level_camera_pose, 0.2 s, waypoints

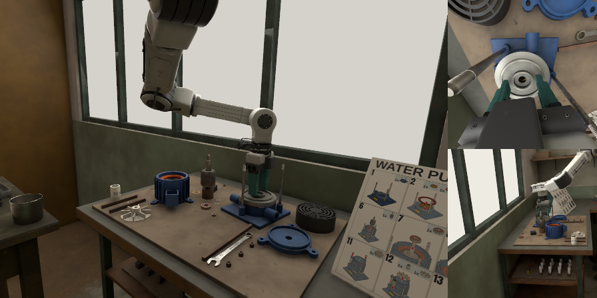R 123 283 780, 0 100 0, -61 0 -80, 56. Base. Camera 378, 1 20 98, 100 -4 0
R531571445500600500439500420056 B500500500

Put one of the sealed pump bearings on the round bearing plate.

R530567445500600500439500420048
